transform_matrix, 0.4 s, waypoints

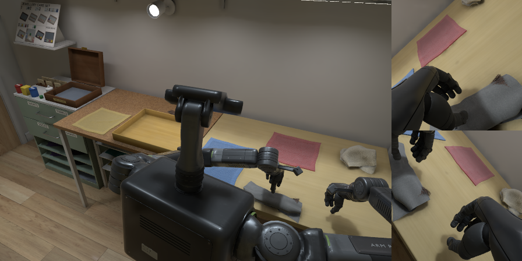R 513 -314 823, -3 4 -100, 85 53 0, 18, tips 15 30 124, 21 63 125, 4 63 126, -13 64 122, -27 66 109. L 511 -104 816, -4 -6 -100, -100 -2 4, 33, tips 15 -23 124, 21 -70 125, 4 -70 125, -12 -71 122, -28 -73 110. Base. Camera -337 -272 1602, 71 46 -54, 54 -84 -1
right matrix: -0.530 0.847 -0.031 0.513 0.846 0.531 0.042 -0.314 0.052 -0.004 -0.999 0.823; gripper: 0.018; thumb: 0.015 0.030 0.124; index: 0.021 0.063 0.125; middle: 0.004 0.063 0.126; ring: -0.013 0.064 0.122; little: -0.027 0.066 0.109
left matrix: 0.017 -0.999 -0.042 0.511 -0.998 -0.015 -0.057 -0.104 0.056 0.042 -0.998 0.816; gripper: 0.033; thumb: 0.015 -0.023 0.124; index: 0.021 -0.070 0.125; middle: 0.004 -0.070 0.125; ring: -0.012 -0.071 0.122; little: -0.028 -0.073 0.110
base: 0.000 0.000 0.000

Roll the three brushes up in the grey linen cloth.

right matrix: -0.530 0.847 -0.031 0.513 0.846 0.531 0.042 -0.313 0.052 -0.004 -0.999 0.823; ring: -0.013 0.063 0.122; little: -0.028 0.066 0.110
left matrix: -0.300 -0.923 0.242 0.526 -0.937 0.239 -0.253 -0.030 0.176 -0.303 -0.937 0.832; thumb: 0.015 -0.022 0.124
